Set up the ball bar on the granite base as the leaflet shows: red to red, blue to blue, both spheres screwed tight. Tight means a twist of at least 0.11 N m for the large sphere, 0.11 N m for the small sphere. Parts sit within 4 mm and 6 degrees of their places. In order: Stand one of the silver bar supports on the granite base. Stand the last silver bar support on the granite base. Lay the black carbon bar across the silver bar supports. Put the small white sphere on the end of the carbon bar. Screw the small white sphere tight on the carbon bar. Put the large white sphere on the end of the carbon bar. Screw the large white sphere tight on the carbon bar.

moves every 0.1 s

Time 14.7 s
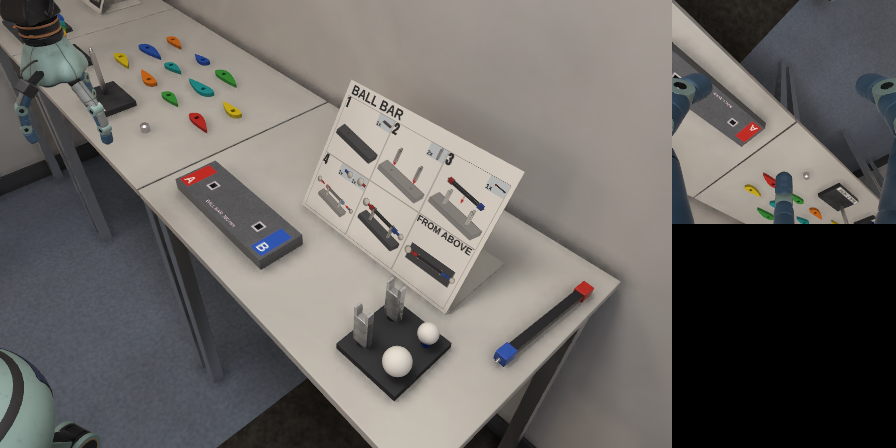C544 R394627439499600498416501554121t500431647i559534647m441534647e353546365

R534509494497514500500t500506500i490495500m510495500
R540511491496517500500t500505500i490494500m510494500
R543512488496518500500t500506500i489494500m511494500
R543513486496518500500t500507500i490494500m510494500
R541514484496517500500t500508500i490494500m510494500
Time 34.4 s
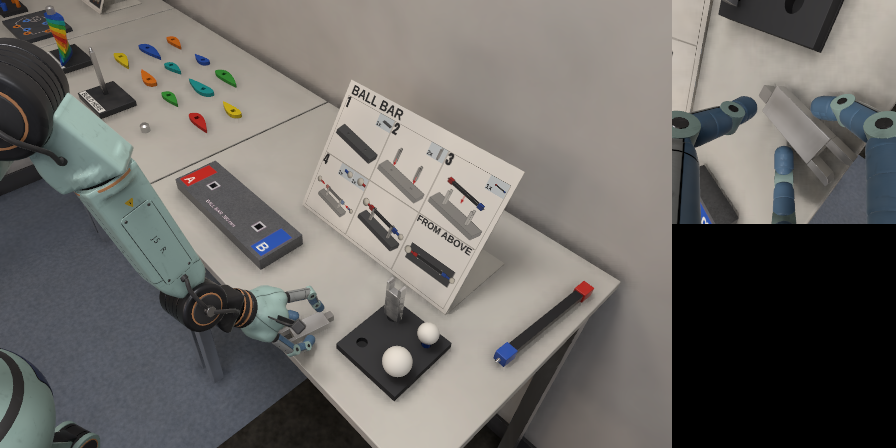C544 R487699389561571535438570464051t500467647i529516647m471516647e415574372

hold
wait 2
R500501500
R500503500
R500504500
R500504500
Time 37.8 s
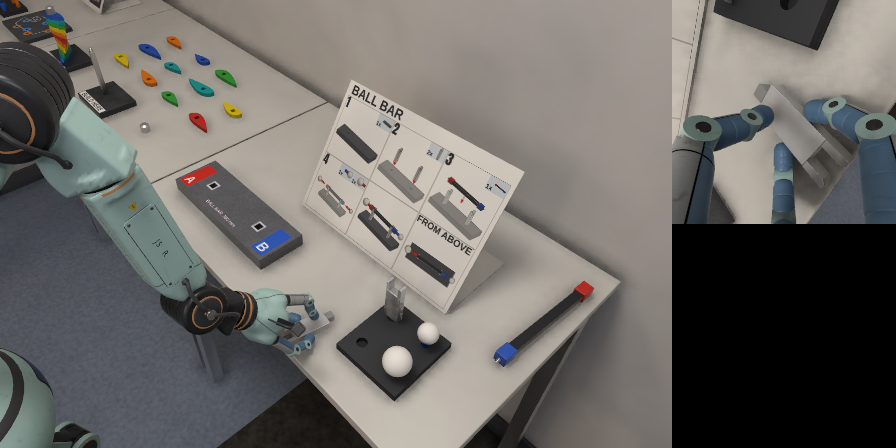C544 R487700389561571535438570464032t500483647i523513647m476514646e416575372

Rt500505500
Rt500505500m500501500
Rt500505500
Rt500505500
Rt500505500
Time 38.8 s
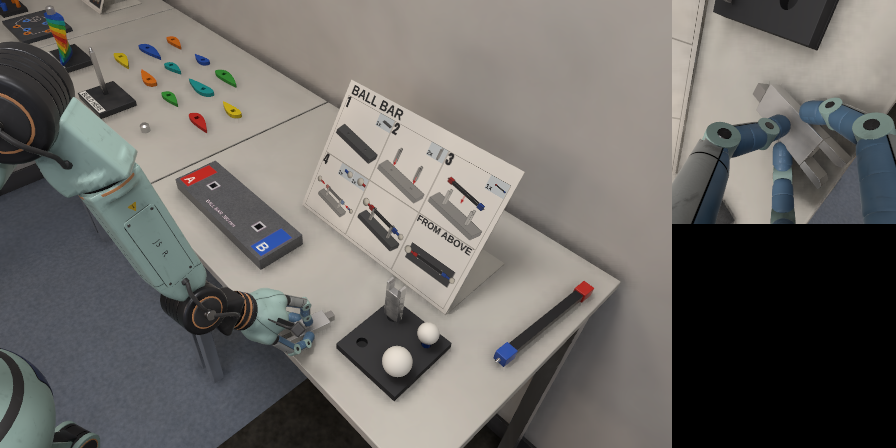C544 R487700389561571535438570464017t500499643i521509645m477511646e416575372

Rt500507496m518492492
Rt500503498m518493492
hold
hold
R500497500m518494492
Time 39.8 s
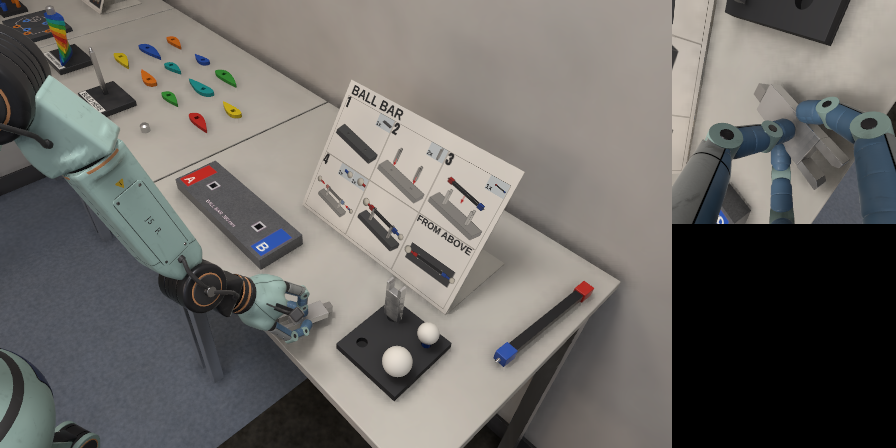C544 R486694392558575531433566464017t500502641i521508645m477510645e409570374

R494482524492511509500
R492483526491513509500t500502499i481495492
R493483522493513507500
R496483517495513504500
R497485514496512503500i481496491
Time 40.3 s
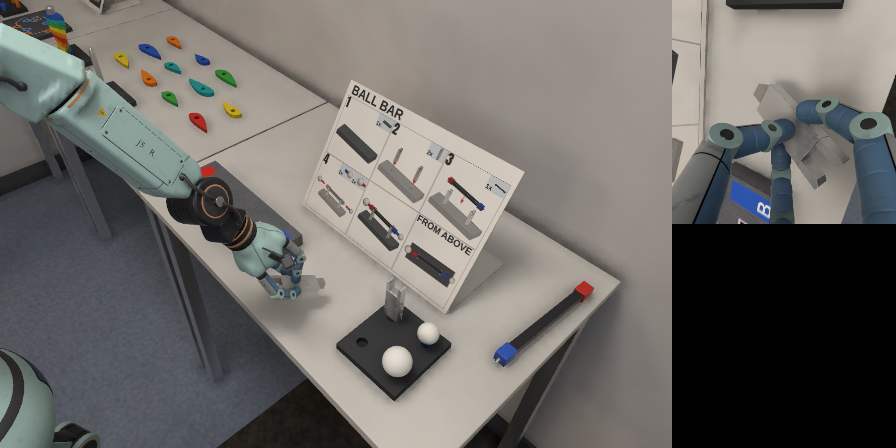C544 R483685403551585509418552474016t500501641i521508645m477510645e397564383

R496485514496512502500
R494481516496516504500
R490475520498524507500
R485475524501528512500
R480481525505528516500i480496491
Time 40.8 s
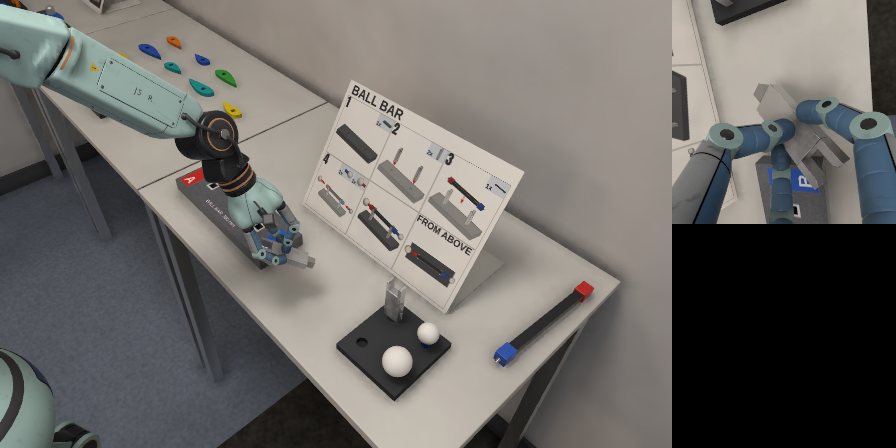C544 R479674411543590489410543500017t500502641i520508645m477510645e392563389

R479490526509527520500
R481499526512524523500
R485505527515520523500m520495492
R488508527517517523500
R491510526518516522500
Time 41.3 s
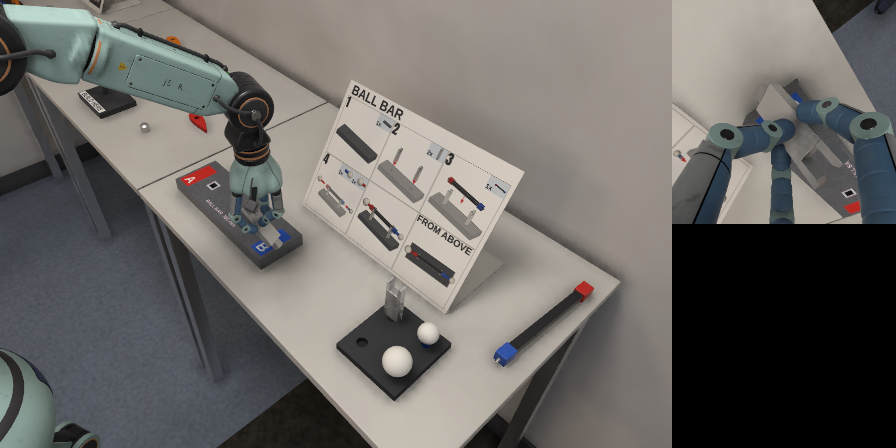C544 R466672428497600501413497549017t500502641i520508645m477510645e400569392

R494510525518515522500
R495510524518514521500m520495491
R496511523518514521500t500501499i480497490
R498511521517513519500
R500511518514510516500
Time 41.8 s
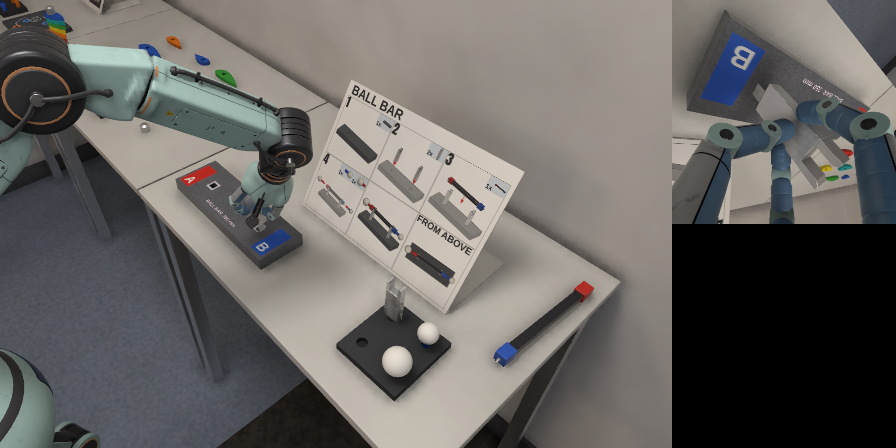C544 R462677443465586537439450561016t500501641i520508645m477510645e413581391

R500510513511508513500t500501500i480497491
R500508507508506509500
R500506503
R500503501502501502500
hold
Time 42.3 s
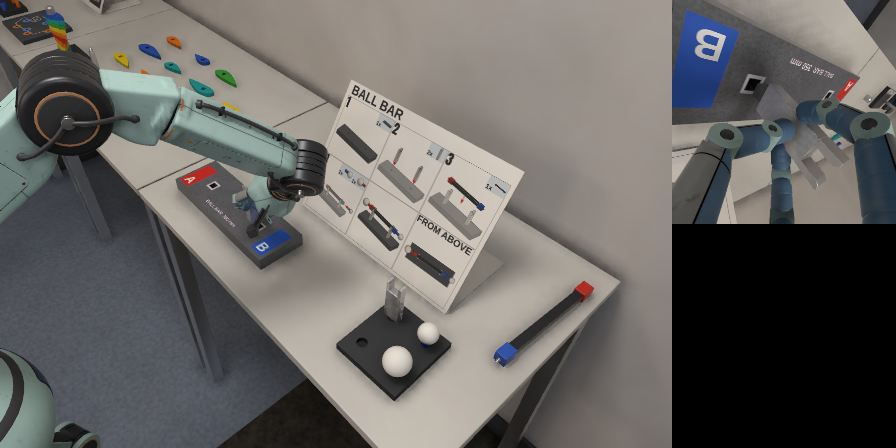C544 R462680447457575550452434558016t500501641i520508645m477510645e419587391

hold
Ri479497491
hold
Rm521496491
R501501500
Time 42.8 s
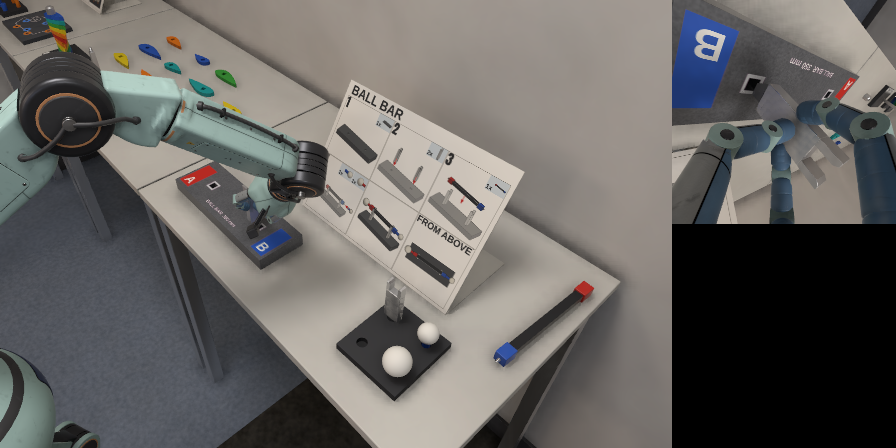C544 R462681447457575550452434558016t500501641i520508645m477510645e419587391

R501503500499501499500i479497490
R502504500
R501505500
R501506500
R501505500t500500501
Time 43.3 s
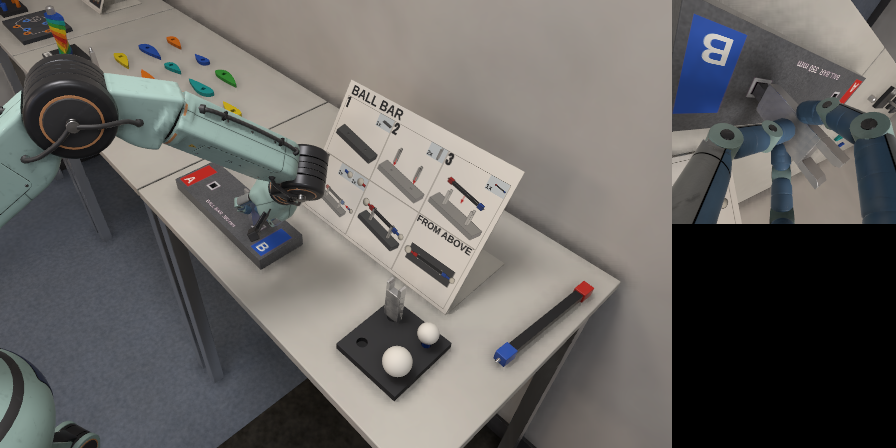C544 R462683447458576550452435559016t500501641i520508645m477510645e420589391

R501505500
R500505500
R500505500
R500505500
R500506500
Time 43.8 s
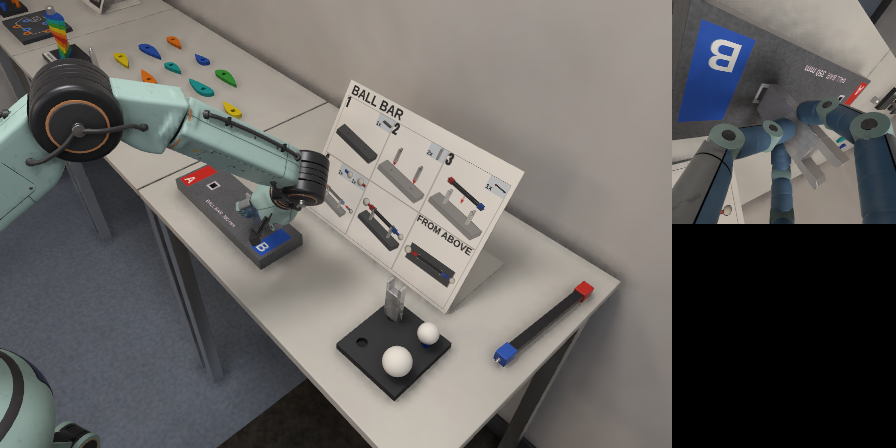C544 R463686447458576550452435559017t500501642i520509645m477510645e421590392

R500505499m522496490
R500503499
R500499501m521495491
R500499501t500499500i479497490m520495491
hold
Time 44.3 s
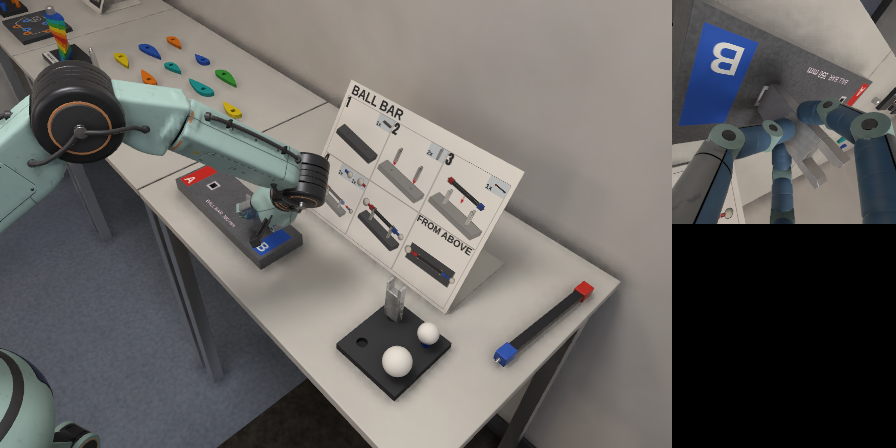C544 R463687447458576550452435559017t500501642i520509645m477511645e421591392

Rm521495491
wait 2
Ri489497495m512497495
Ri499500500m501500500
Rt500498500i501501500m498501500
Rt500496500i503502500m497502500
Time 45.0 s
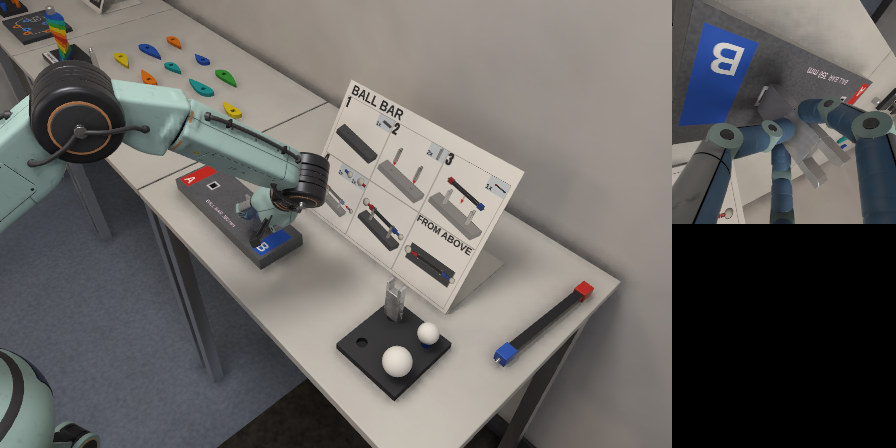C544 R463687447458576550452435559018t500501642i522509646m476511646e421591392

Rt500485502i507506500m492505500
Rt500476504i510509501m490508501
Rt500478504i507507501m495505501
Rt500486503i501502501m501502501
Rt500494501i496498500m506498500
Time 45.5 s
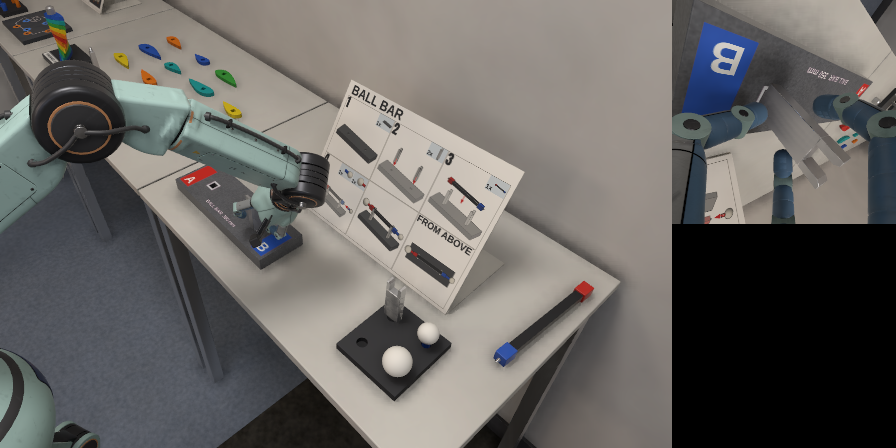C544 R463687447458576550452435559049t500475646i531517646m468517647e421591392

Rt500497500i494497500m507497500
hold
Rt500499500
hold
R500499499t500493500i505503500m495503500
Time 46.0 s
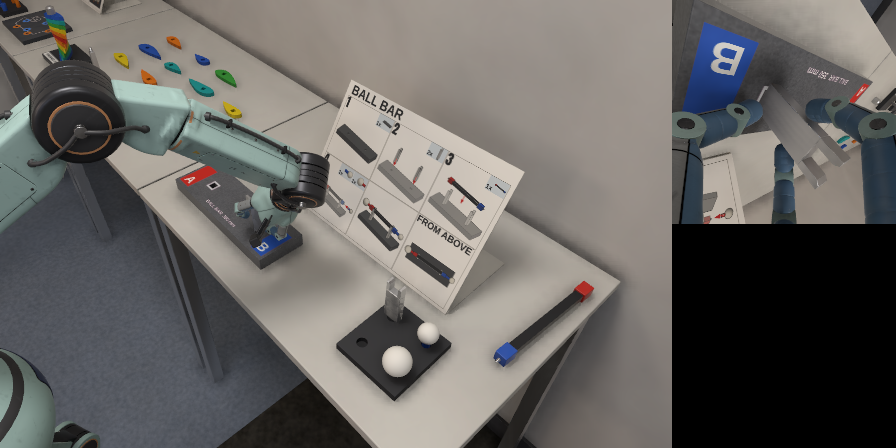C544 R463687447458576550452435559042t500472646i525514646m475515647e421591392

R501497498
R503493496t500495500
R505487494
R507482490499501500500
R508478483496505501500
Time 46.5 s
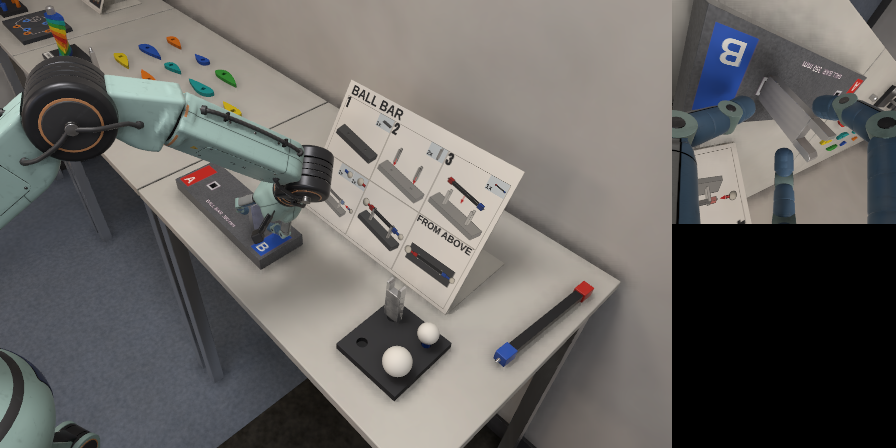C544 R465680443459577549453436561054t500465646i530517646m470517647e420588390

R507476477493509502500t500505500i496498500m504497500
R504479470488515503500
R499482464483522504500t500505500i496498500m504497500
R494487458480528505500t500501500i499500500m502499500
R490489454478532505500t500505499i494496498m507497498
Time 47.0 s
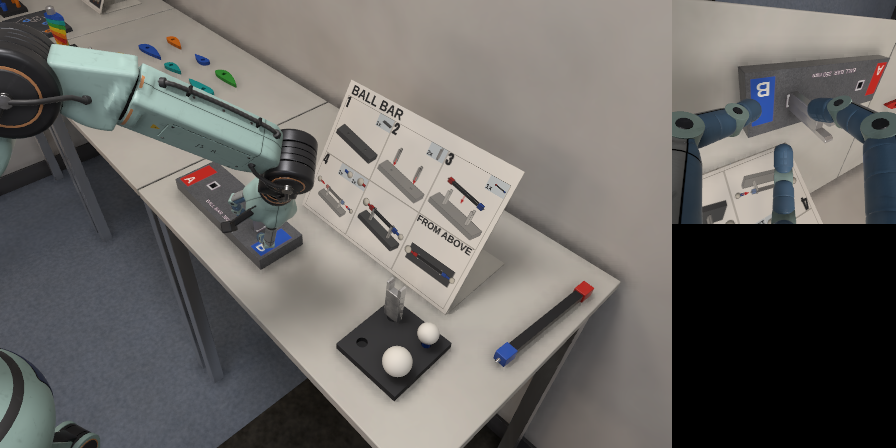C544 R465671423471587540489455589044t500471646i526515646m474514647e411574382

R488490451478535504500t500501500i499500500m501500500
R486490451479535503500t500506499i493496498m507496498
R485489450479536502500t500499500i501501500m500500501
R485490453480534501500t500499501i501501501m498501501
R487492459483530500500m497502501
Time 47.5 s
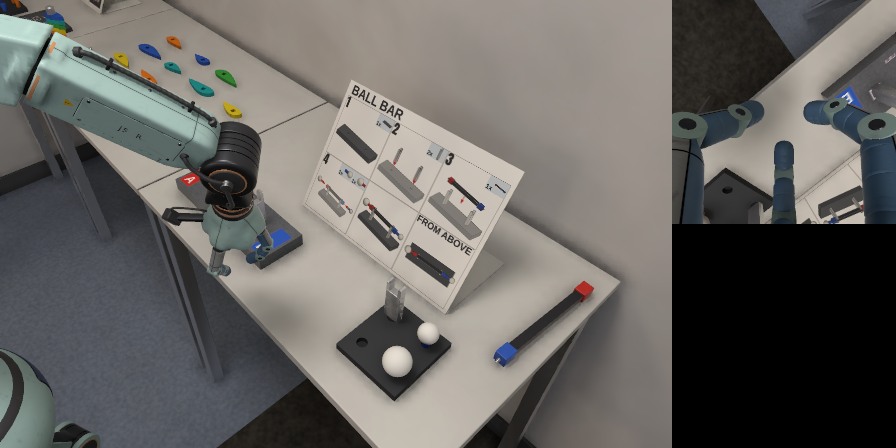C544 R458665397487597519551490586038t500473646i524514646m477513646e394559375

R489494467486525499500
R493496478491516499500
R495498486494510499500
R497500494497505500500
hold
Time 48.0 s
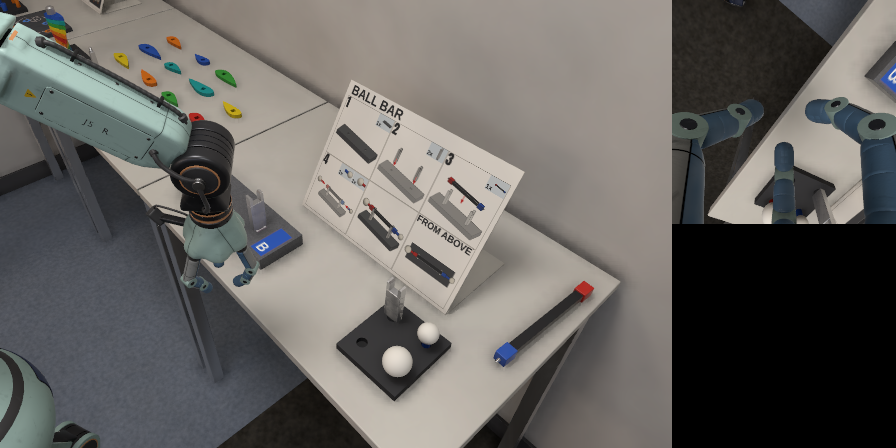C544 R454664387492599510569499572040t500472647i524514647m476514647e387555373

hold
hold
B500499500
B501496502
B503492504
B504489505
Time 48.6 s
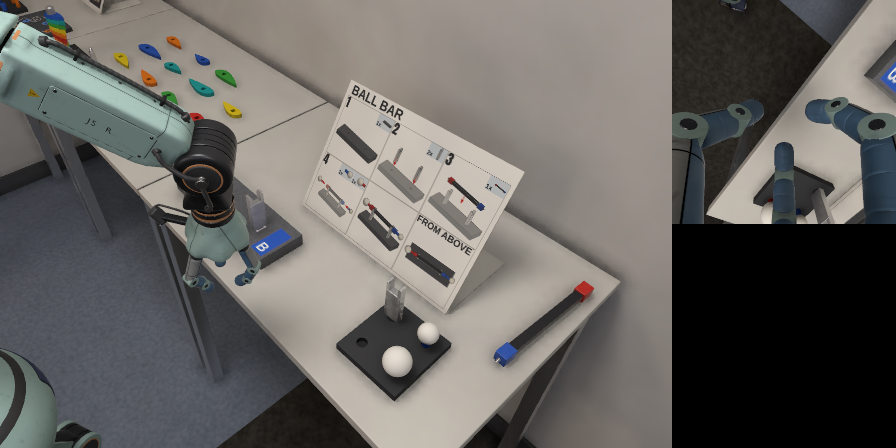C544 R456664388492599509569499573040t500472647i524514647m476514647e388555373

B505485506
B506481508
B507478510
B507475511
B508472512
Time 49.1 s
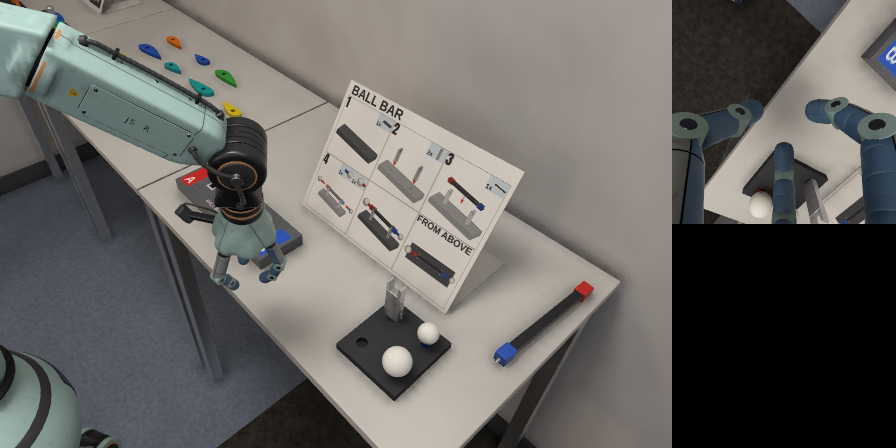C544 R466664389491599509566499575040t500472647i524514647m476514647e399555372

B510470513
B511468514
B511467515
B511465516
B512463516
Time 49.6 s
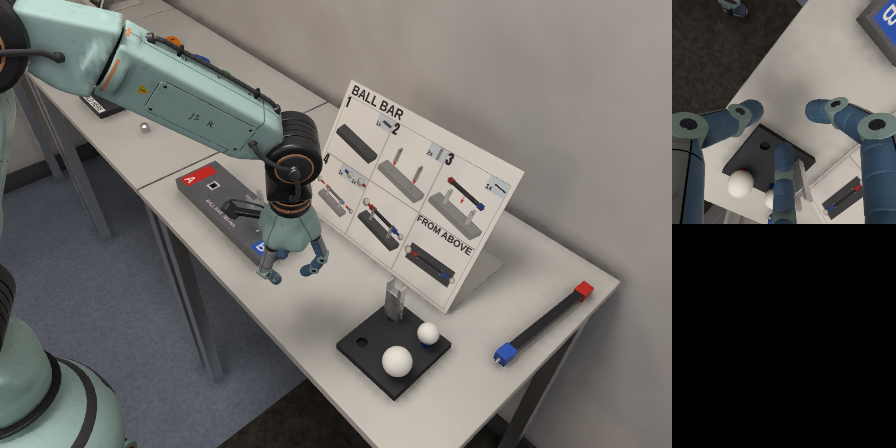C544 R483664392491599508562499578040t500472647i524514647m476514647e417555371

B512463516
R501500500 B512463517
B512462517
B512462516
B512463516
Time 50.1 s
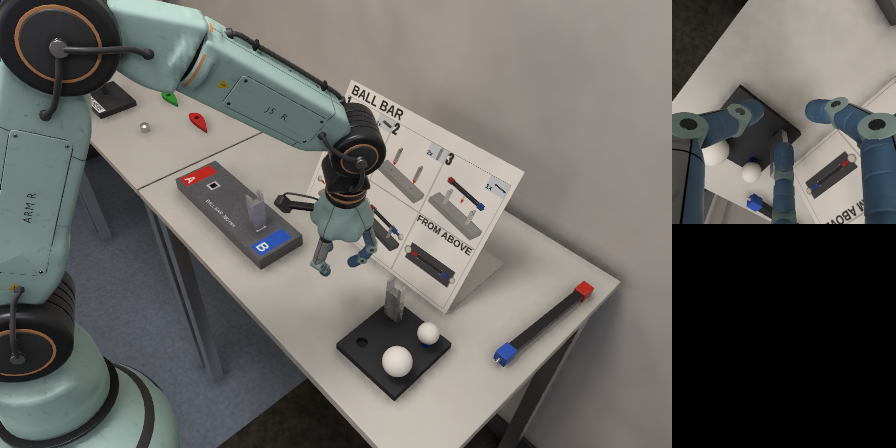C544 R503664397490599508557499582040t500472647i524514647m476514647e438555372

B512464516
B511466515
B510469514
B510470513
B509472512
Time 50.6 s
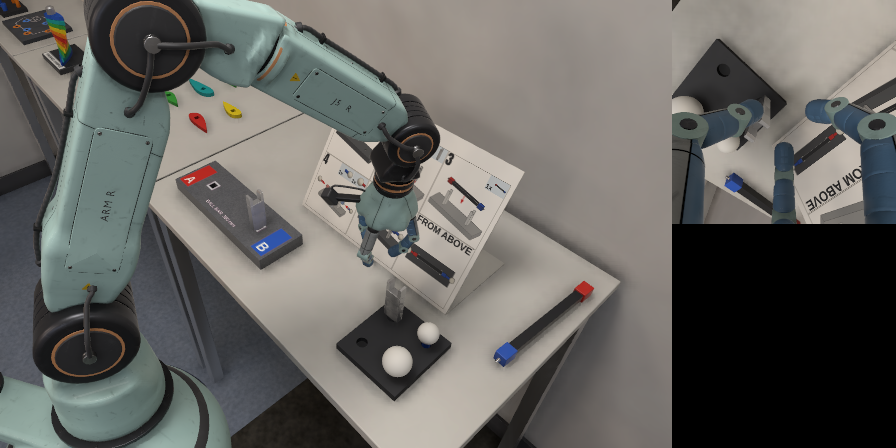C544 R520664402490599507552499585040t500472647i524514647m476514647e457555373

B508475511
B507478510
B506482508
B505485507
B504488505
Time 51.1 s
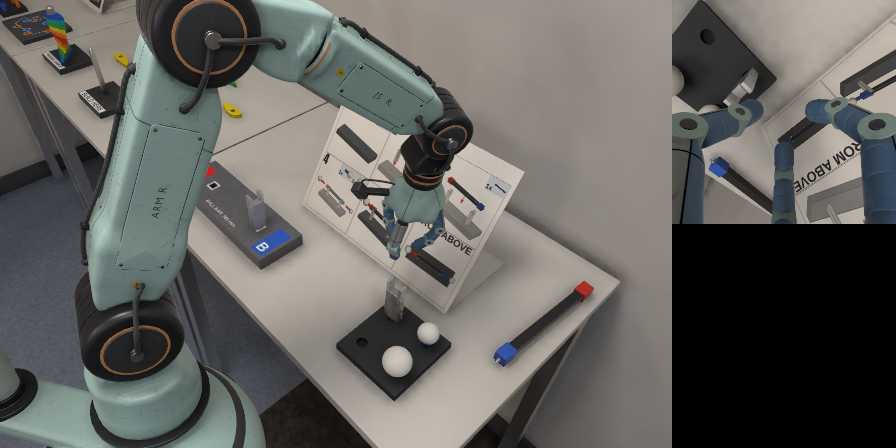C544 R530664406489599507549499587040t500472647i524514647m476514647e468555375

B502492503
B501496502
hold
hold
hold
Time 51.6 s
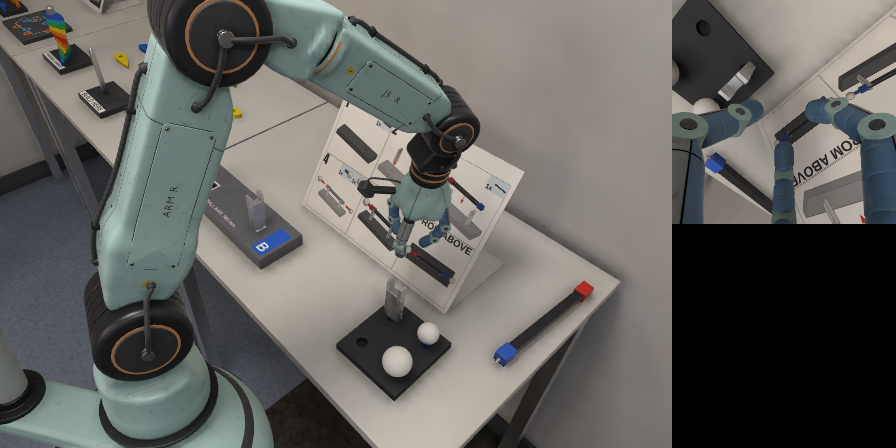C544 R532664406489599507549499587040t500472647i524514647m476514647e470555375

hold
R499502496499503499500
R498504492498506498500
R496507488497510497500
R495510484496514496500
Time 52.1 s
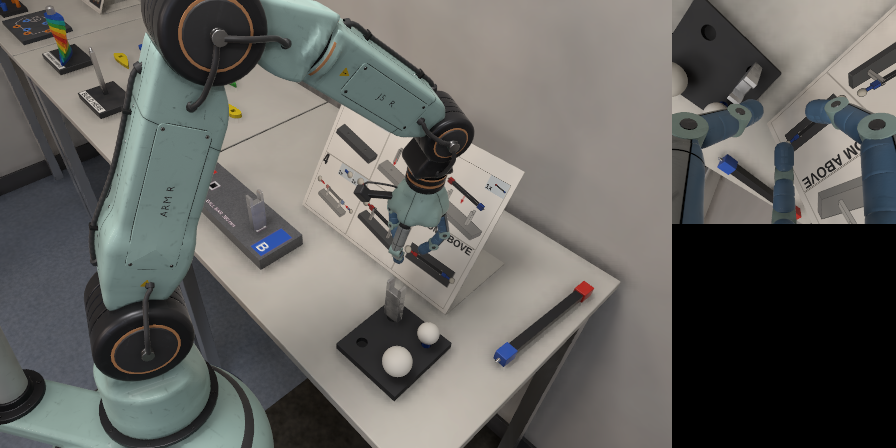C544 R531665404492600506554500584040t500472647i524514647m476514647e468554374

R494511483496515496500
R494511484497513496500
R496509489498509496500
R497506493498506498500
R498503497
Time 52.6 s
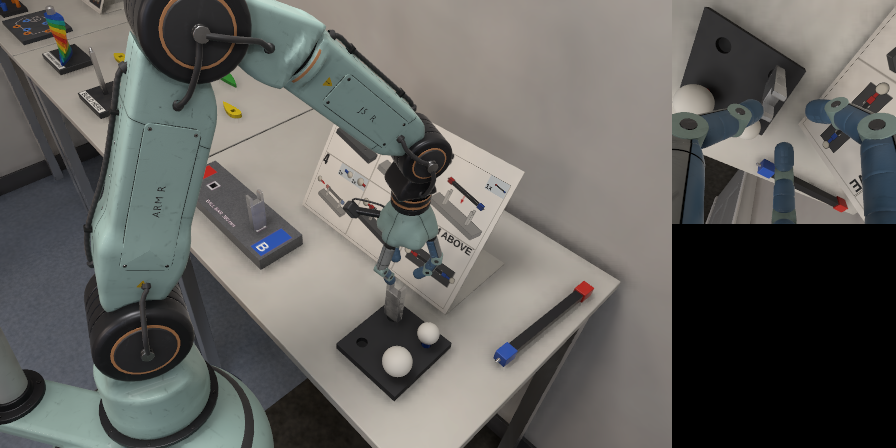C544 R528671396500600501572500569040t500472647i524514647m476514647e465553373

hold
hold
R501502499
R501506499500501500500
R501512499
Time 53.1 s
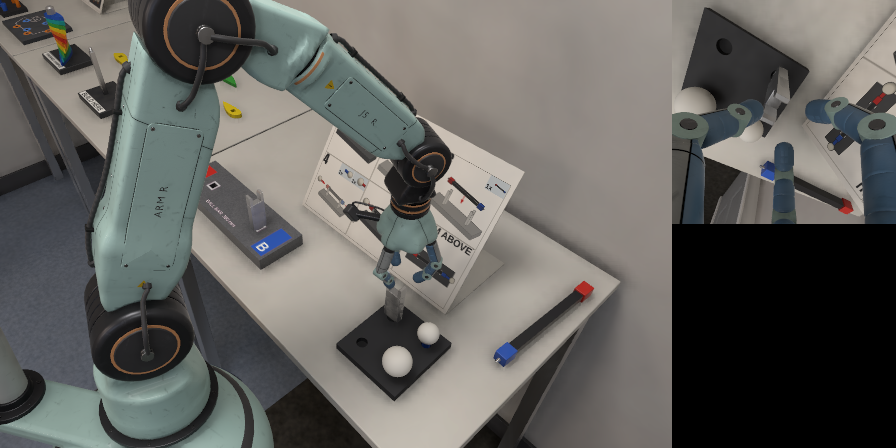C544 R529673396500600500573500568040t500472647i524514647m476514647e466553373

R501517499
R501521499
R500524499
R500522499
R500518500
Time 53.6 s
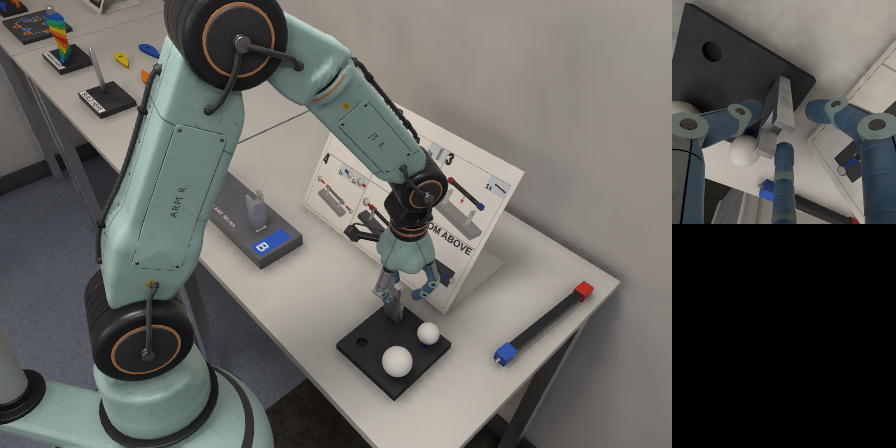C544 R529685395499600500573500568040t500472647i524514647m476514647e473557376

R500511500
R500505500
R500503500
hold
hold
Rt500506500i496497500m504497500
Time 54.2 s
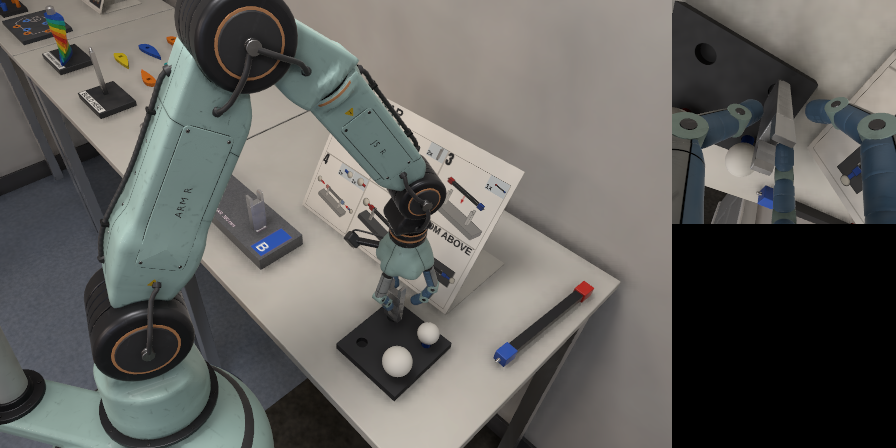C544 R529687395500600500573500568040t500472647i524514647m476514647e475558377

hold
Rt500506500i496497500m504497500
Rt500506500i496498500m505498500
Rt500506500i496498500m505498500
Rt500506500i496498500m505498500
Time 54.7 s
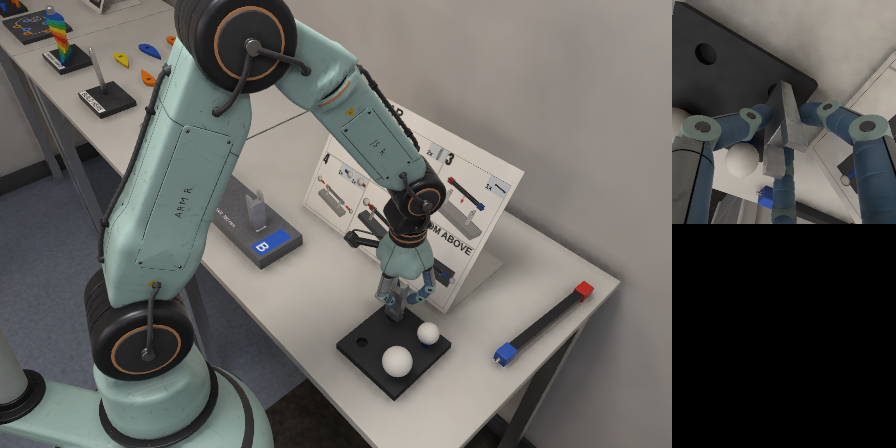C544 R529687395500600500573500568026t500481647i519511647m481511647e475558377

Rt500506500i495497500m504497500
Rt500502499i499499499m501498499
Rt500505497i496497497m505496497
R500500500t500508496i492495496m509494495
Rt500508496i493495497
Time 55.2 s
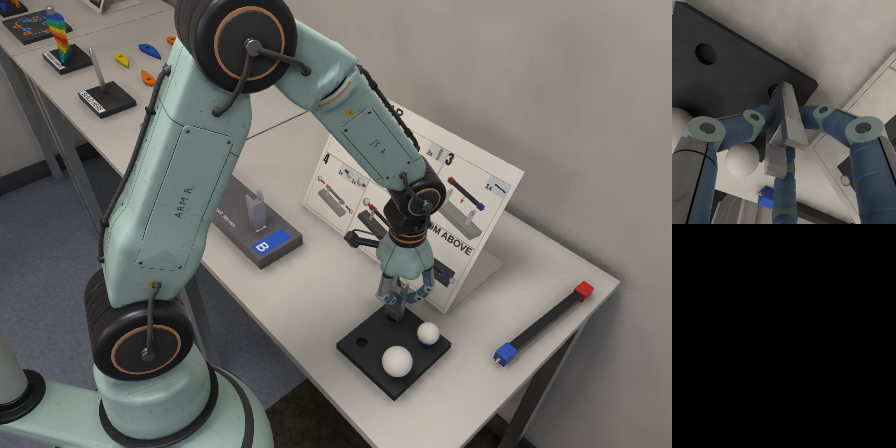C544 R529687395500600500573500568019t500484647i515510645m485510646e475558377

Rt500508496i495496498m507493496
Ri498496499
Ri499496499
hold
Rm505492497
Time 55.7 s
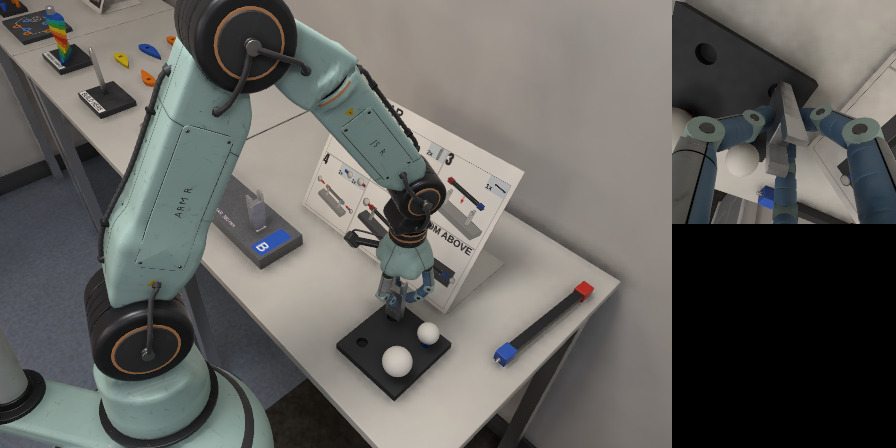C544 R529687395500600500573500568017t500484647i513509645m486510646e475558377

R500497500
R500493500
R499487501
R498482504500499500500
R493480511500496500500
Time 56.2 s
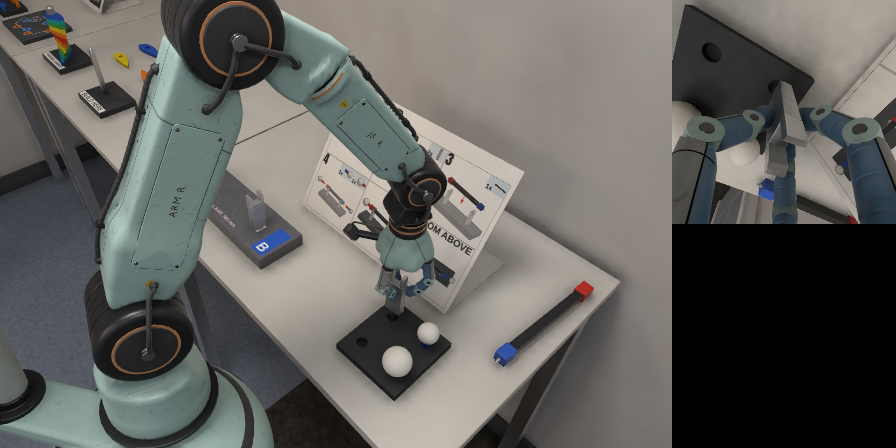C544 R529682396500600500573500568017t500483647i513509645m486510646e472556376

R488479520500493501500i500496499m504492496
R481484531500489502500
R475490541500485502500
R468495546500483502500
R464497548500482502500
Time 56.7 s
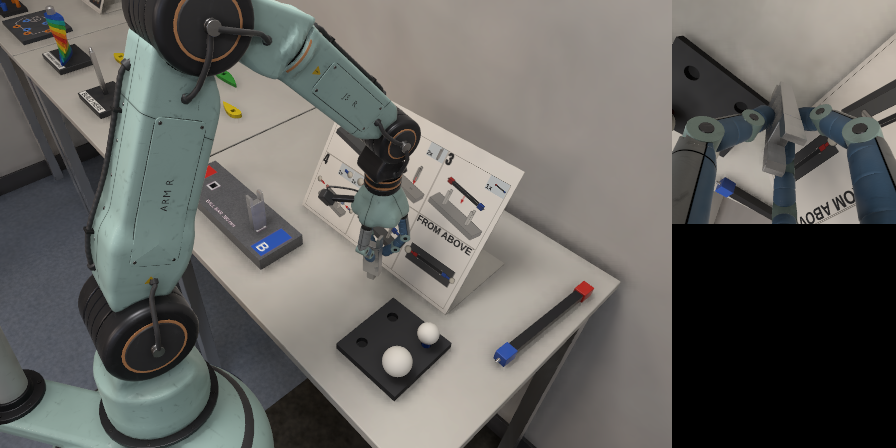C544 R517675414498600499556502583017t500483647i513508645m486509645e464554379

R461498549500481503500
R461499547501481503500
R460498547501480502500
R459496546501481501500t500509496i501496500m504492498
R458495546502481501500
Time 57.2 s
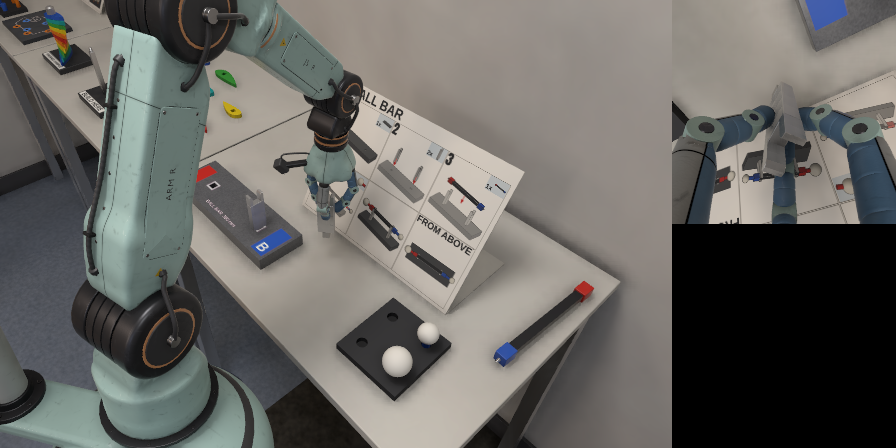C544 R498674438496600498525503597017t500483647i513508645m486509645e458556387

R459495545503481501500
R458495545503481501500
R456495544502481501500
R454496542502480501500
R453498540503481501500
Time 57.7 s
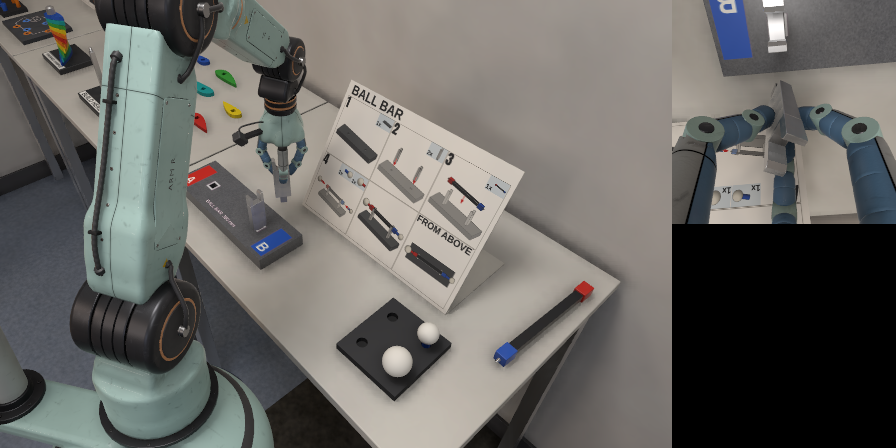C544 R472671464496600499486501599017t500483647i514508646m486509646e452559396

R450500537503481501500
R449502532503481501500
R446505528502481501500
R447508523502483501500
R453510517502485501500
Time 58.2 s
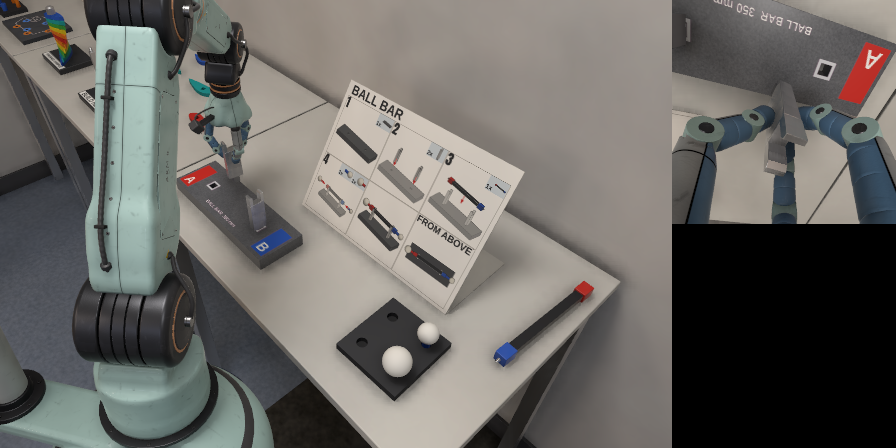C544 R444673482495600501452497588017t500483647i514508646m486509646e443565407

R461511512502488501500
R473510507501492501500
R484506504501496501500
R493503502501498501500
R498501500
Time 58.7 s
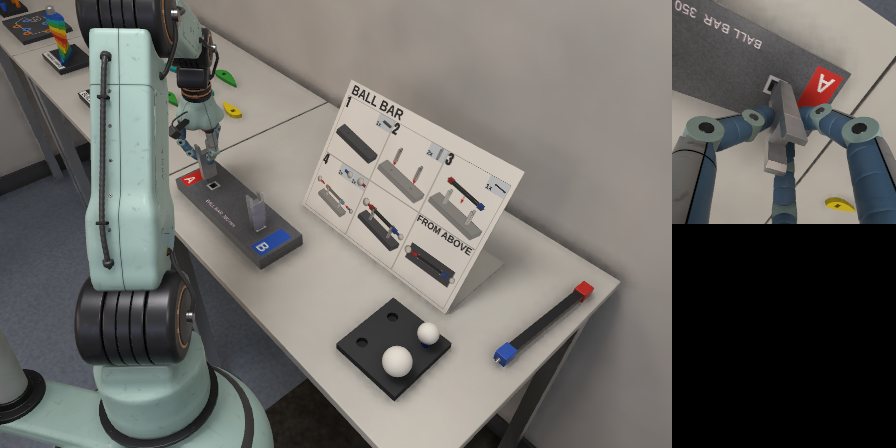C544 R431677486494600502441495580017t500483647i514508646m486509646e438568411

hold
hold
hold
R501501500
R502502500499500500500
R502503500
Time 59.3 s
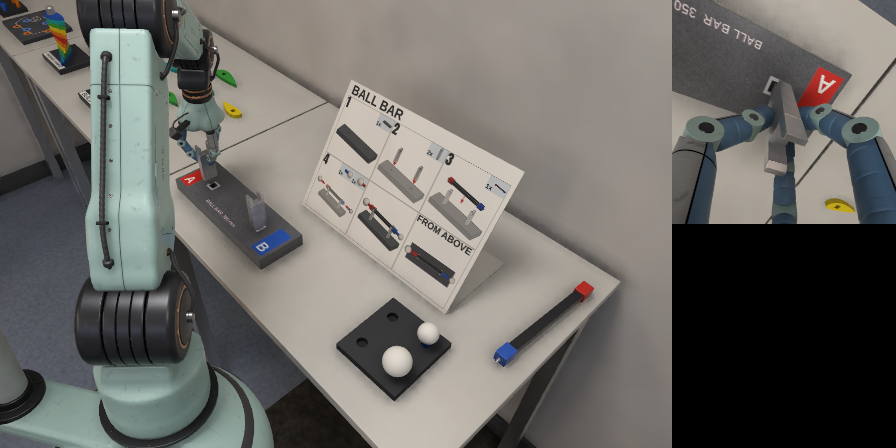C544 R431678485494600502441495580017t500483647i514508646m486509646e438568411

R502504501
R502505501499500500500
R502505500
R502505500
R501505500
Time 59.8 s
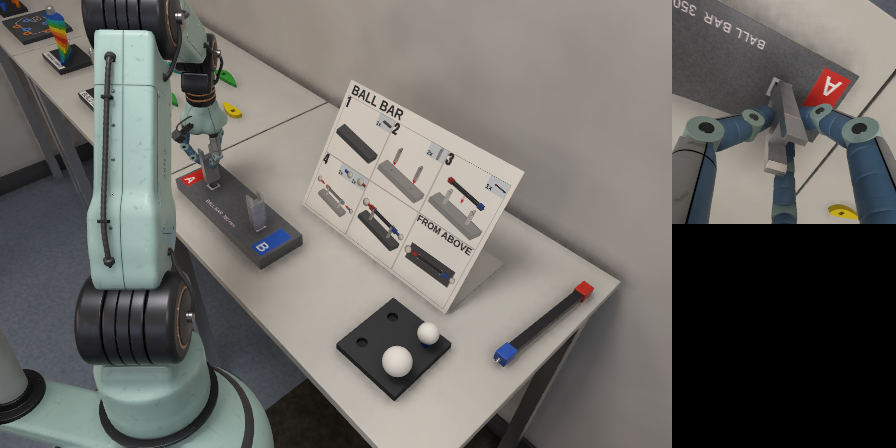C544 R432680486494600500441496580017t500483647i514508646m486509646e439570413

R501505500
R500506500
R500506500
R500505500
R500505500
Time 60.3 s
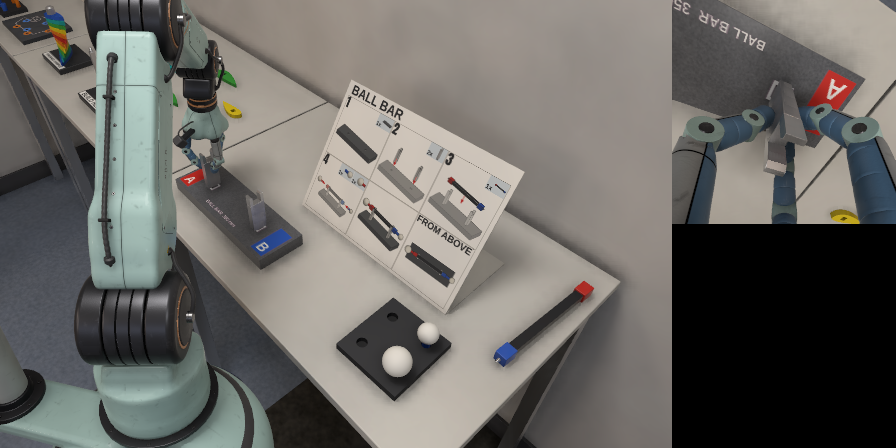C544 R432683486494600500441496580017t500483647i514508646m486509646e439571414

R500505500
R500504500
R500500500
hold
R500500500
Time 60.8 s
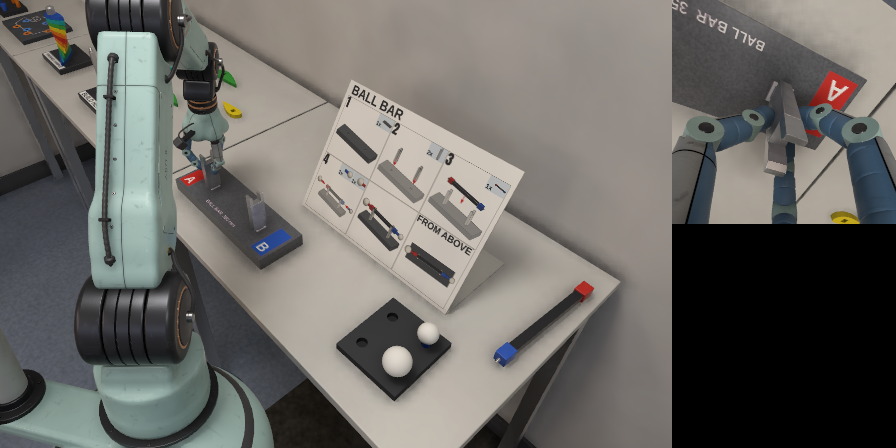C544 R432684486494600500441496580017t500483647i514508646m486509646e439571414

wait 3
Rt500507497i500497499m503494497
Rt500502499i500499500m501498499
Rt500499500i501501500m499501500
Rt500497500i503502500m497502500
Rt500495500i505502500m495502500
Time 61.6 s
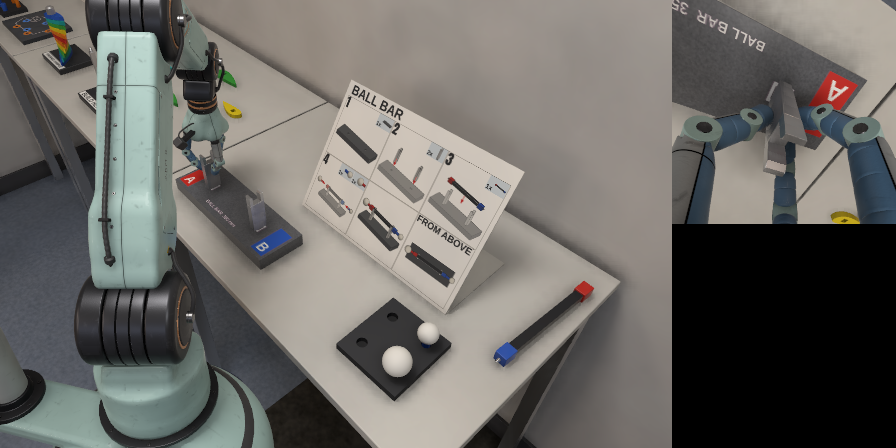C544 R432684486494600500441496580020t500481647i514509646m485510646e439571414

Rt500494499i507503500m494502500
Rt500496500i505502501
Ri502501501
hold
hold
R500496500t500493500i507504500m494504501
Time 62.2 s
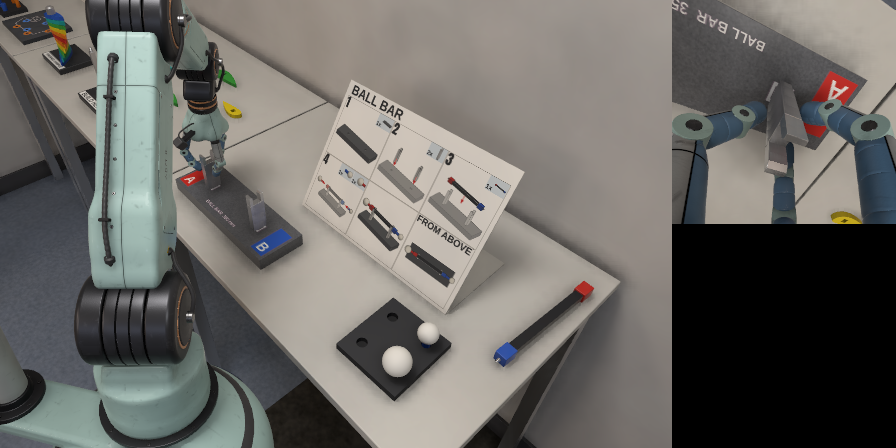C544 R432684486494600500441496580032t500475647i520512647m479512646e439571414

R500492500
R500485500m495503500
R501478500
R504473499
R508471498499501500500m499500500
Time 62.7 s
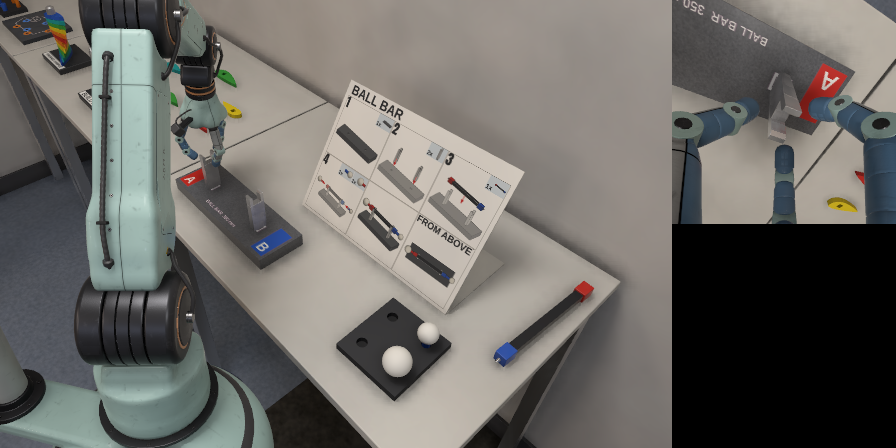C544 R433675486494600501441496580047t500469647i527516647m473516646e439568410

R518475494498501500500
R530482489497501500500
R541490485496502499500
R550496480495503499500
R552500477495503499500
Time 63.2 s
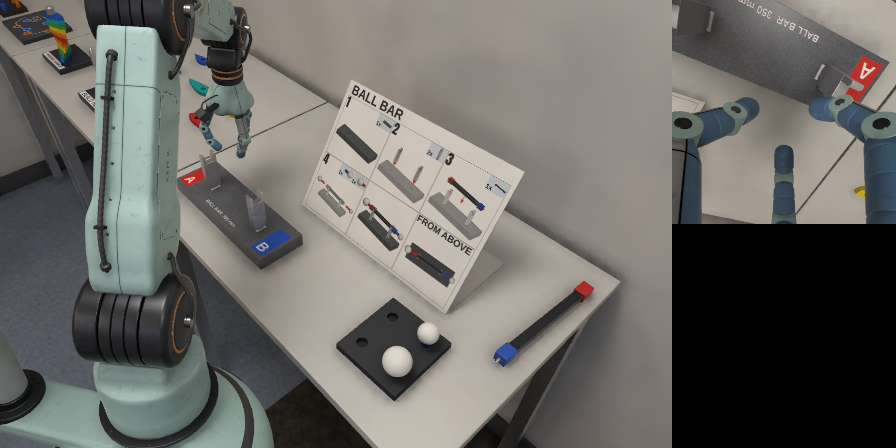C544 R451666478494600495444501583047t500469647i527516647m473516647e445564405

R554501474495503499500
R554501471495503500500
R552500469495503500500
R550500467496503500500
R548500466496502500500
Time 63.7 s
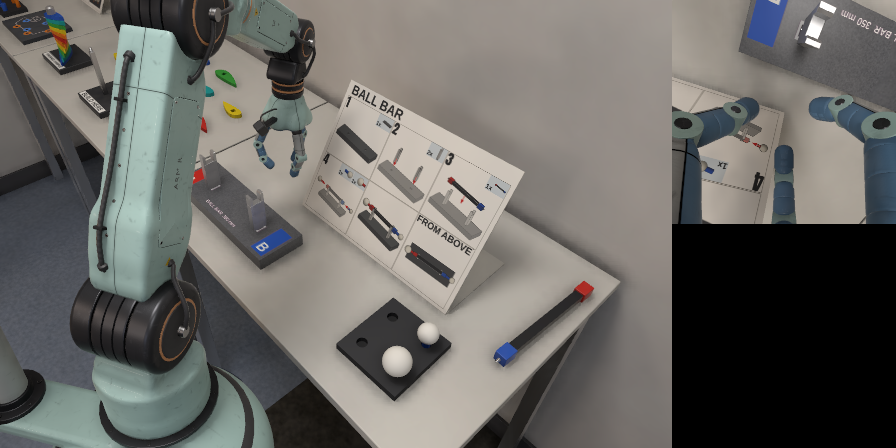C544 R479666462492599488449507586047t500469647i527516647m473516647e455562399

R548499463496502500500
R547499463496502500500
R546498461497502501500
R545497459497502501500
R544496458498502501500
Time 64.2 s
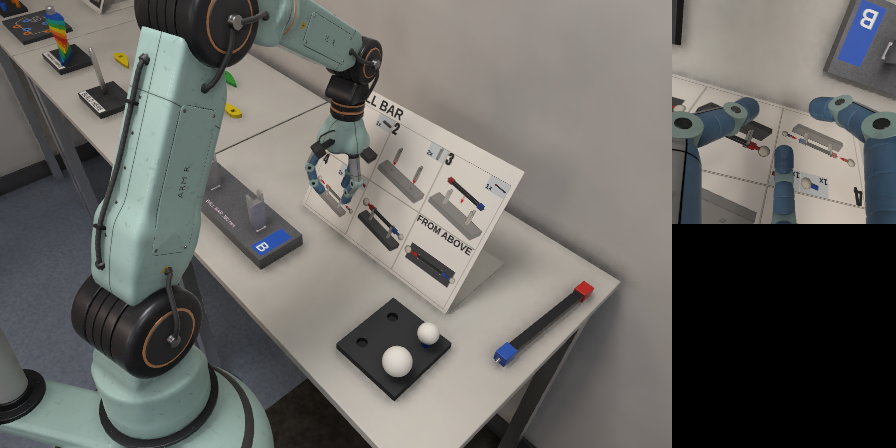C544 R505665440489598483452510587047t500469647i527516647m473516647e464560392

R543496457
R542495457499501500500
R542495458499501500500
R543496459
R543496460500500500500
